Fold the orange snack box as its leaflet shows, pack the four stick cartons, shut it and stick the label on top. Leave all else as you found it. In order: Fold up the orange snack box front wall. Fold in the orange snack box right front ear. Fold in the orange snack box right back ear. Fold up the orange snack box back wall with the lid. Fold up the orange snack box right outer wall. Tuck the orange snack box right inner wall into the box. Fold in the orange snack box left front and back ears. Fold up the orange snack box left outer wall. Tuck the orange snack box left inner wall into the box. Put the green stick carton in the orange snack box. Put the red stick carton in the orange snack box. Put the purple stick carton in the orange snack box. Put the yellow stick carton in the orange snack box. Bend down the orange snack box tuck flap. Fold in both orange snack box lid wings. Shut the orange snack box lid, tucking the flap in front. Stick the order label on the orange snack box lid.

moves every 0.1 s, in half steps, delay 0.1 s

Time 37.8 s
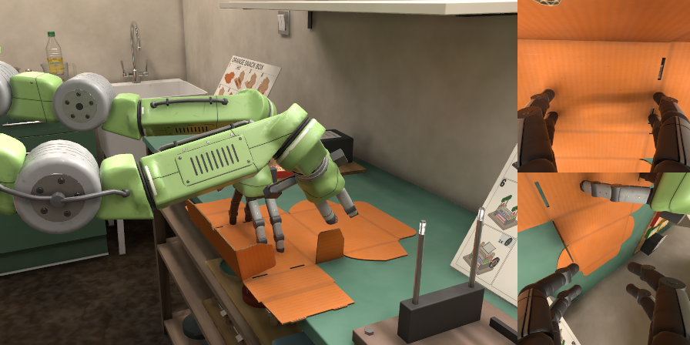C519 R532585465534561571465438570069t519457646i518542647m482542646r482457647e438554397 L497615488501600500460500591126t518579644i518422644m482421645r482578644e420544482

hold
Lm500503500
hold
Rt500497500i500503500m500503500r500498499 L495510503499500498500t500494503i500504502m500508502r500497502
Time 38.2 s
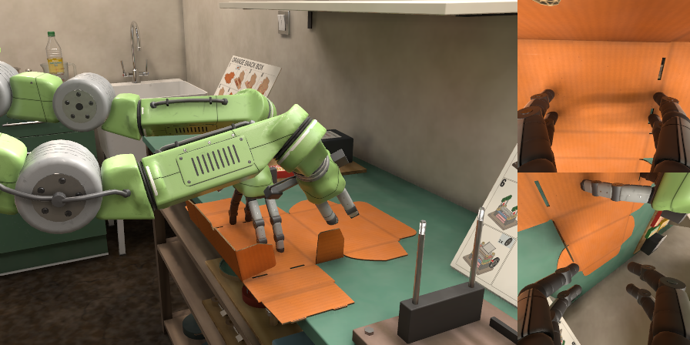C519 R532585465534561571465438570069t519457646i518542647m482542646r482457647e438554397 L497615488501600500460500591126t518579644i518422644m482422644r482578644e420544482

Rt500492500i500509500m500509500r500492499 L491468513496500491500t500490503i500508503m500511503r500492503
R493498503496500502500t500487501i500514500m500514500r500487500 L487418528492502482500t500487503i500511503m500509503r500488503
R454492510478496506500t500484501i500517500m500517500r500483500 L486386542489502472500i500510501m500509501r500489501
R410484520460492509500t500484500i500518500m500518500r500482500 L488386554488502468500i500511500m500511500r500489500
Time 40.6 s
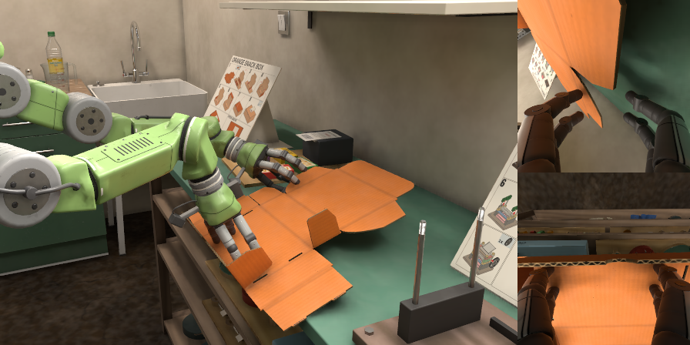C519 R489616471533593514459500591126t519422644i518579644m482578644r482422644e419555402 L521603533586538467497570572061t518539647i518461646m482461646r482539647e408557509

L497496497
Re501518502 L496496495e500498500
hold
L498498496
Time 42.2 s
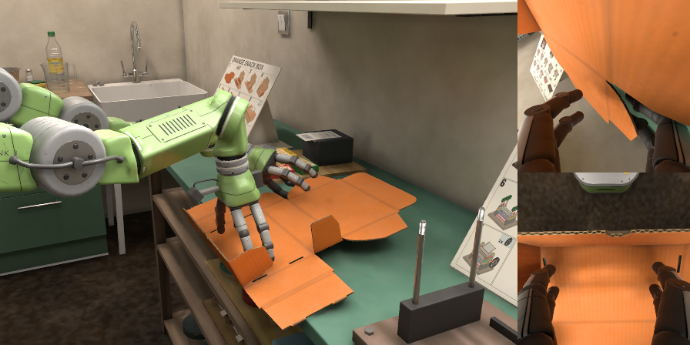C519 R494610473508600504459500591126t518423645i518578644m482578644r482422644e435548415 L526603522586538467496570572062t518539647i518461646m482461646r482539647e408559503

R550506512498500505500
R533520505
R515528500 L494494496504504498500
R504528498i500499500 L487486495511516491500
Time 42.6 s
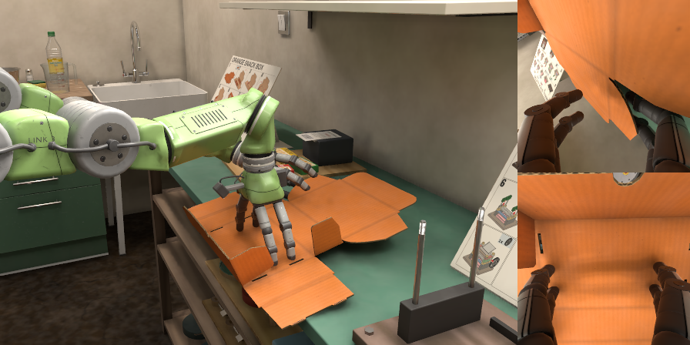C519 R502613475505600502459500591126t518422645i518579644m482579644r482422644e442546421 L526602521586538466497569572062t518539647i518461646m482461646r482540647e408559503

R501522497 L478474495520528482500r500499500
R498518496 L472468496527538477500r500498500
Rt500501500 L466468494529542473500r500496500
Rm500499501 L464466493531546472500
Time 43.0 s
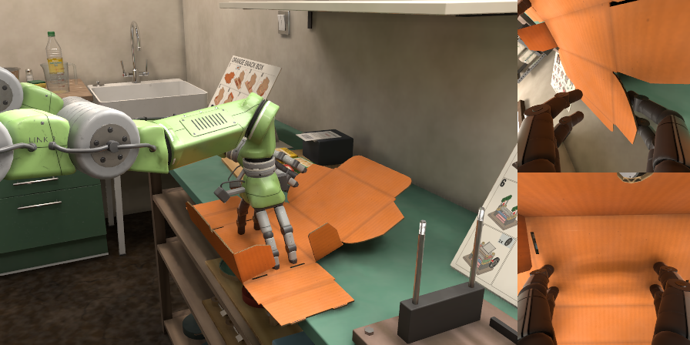C519 R502614475506600503459500591126t518421644i518579644m482579644r482421644e442546421 L520597520582532452525555580062t518539647i518461646m482461646r482542647e408559506

Rt500502500r500501501 L458466491533548476500r500494500
Ri500498501 L456464491535548486500
Rt500503501 L453466489539546493500r500493499
Rt500503502r500502501 L453468489540546495500r500492499
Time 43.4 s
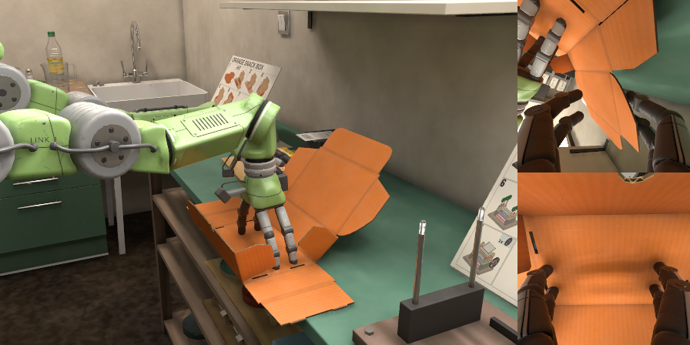C519 R502614475506600503459500591126t519420643i518579644m482578645r482421644e443546421 L512591519570535438553534578062t518539647i518461646m482461646r482542647e408557510

Rt500504502m500499500 L451474489540548495500r500492499
Ri500497502 L449476490538552496500r500492500
Rt500504502 L449480490538552496500
L454484490535552495500
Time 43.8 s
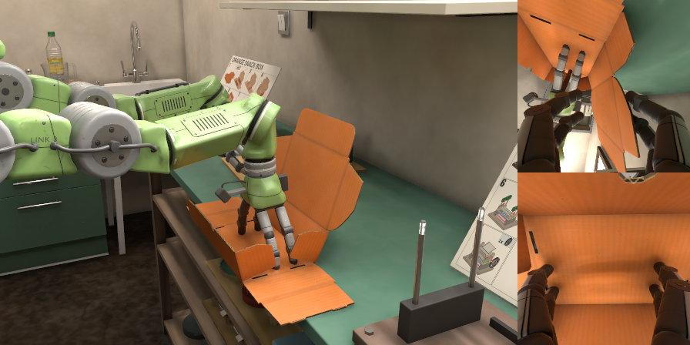C519 R502614475506600503459500591126t519421643i518579644m482578644r482422644e443546421 L499586517546553429580509559062t518539647i518461646m482461646r482538647e411551513

Rt499505503 L458494491530544493500
L468510488518532492500
Ri500496502 L480530485506516493500
R496514495502500499500t499505502r500500499 L492546484497506497500
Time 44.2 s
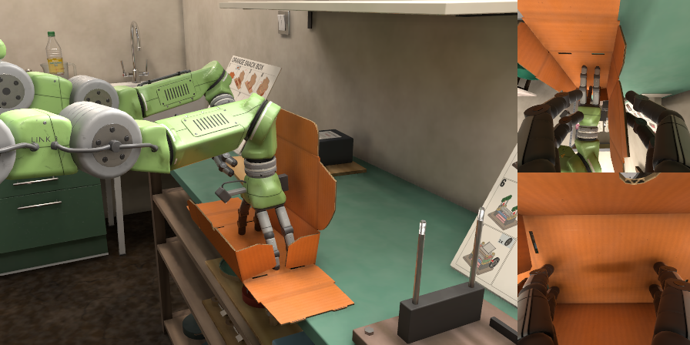C519 R502614475506600502459500591126t519421644i518579644m482578644r482422645e443546421 L493588515533561428592496539062t518539647i518461646m482461646r482537647e411550512

L503554483490500502500r500497500
Rr500499500 L510556482487498506500
Ri500495502r500499500 L509554481486496509500
L505550482490494507500r500498499
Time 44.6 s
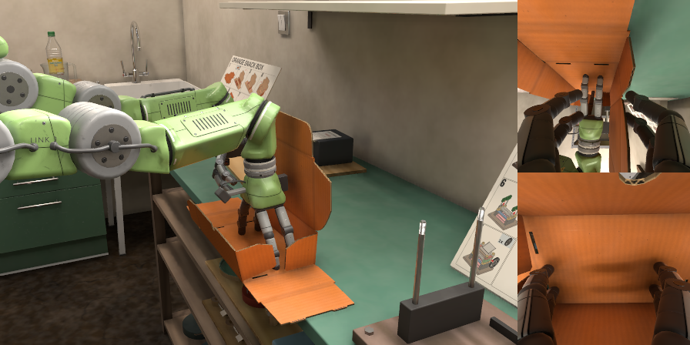C519 R502614475506600502459500591126t518421644i518579644m482578644r482422644e443546421 L494598512532556424592502540062t518539647i518461646m482461646r482538647e413552513

Rt499506502 L502542479495494504500
L500532476502494499500
L500526471506492495500
Ri500494502 L497524470512488488500t500499499
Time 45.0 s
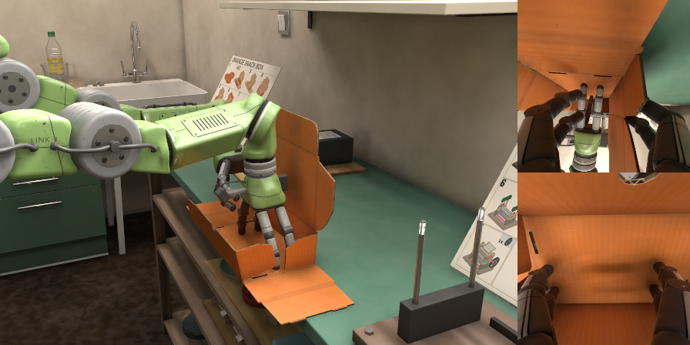C519 R502614475506600503459500591126t518421644i518579644m482578644r482422644e443546421 L494605508535556425590502544063t518540647i518461646m482461646r482540646e411557510

Rt500507503 L498524472512488483500t500498499r500495500
L499524478510490482500
R498514496i500494503 L500522487507492486500t500497500r500494501
L500520491t501497500r500494501
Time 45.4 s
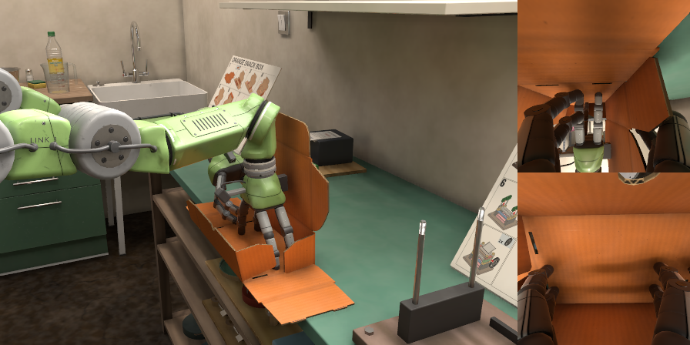C519 R502615475506600502459500591126t519421644i518579644m482578644r482422644e443546421 L495609505547556432586488550063t518540646i518461646m482461646r482540646e403564503

Rt500508503 L499516494
Ri500493503 Lt500497500r500494500
Rt500508504
hold
Li500501501
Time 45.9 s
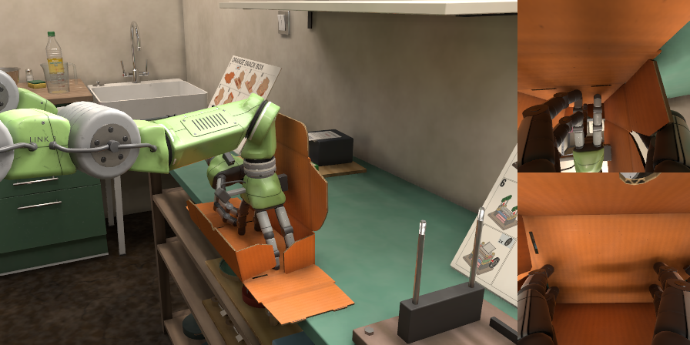C519 R502614475506600503459500591126t519421644i518579644m482578644r482422644e443546421 L495609505548556432586488550063t518539646i518460646m482461646r482539647e403564503

R497498497502500499500m500497502r500505502
R496454495503500497500t500512502i500489503m500491502r500510502
R497410493t500512501i500488502m500489502r500512502 Li500501502
R498384490502498495500i500490501m500489501r500510501 Li500502502r500495499
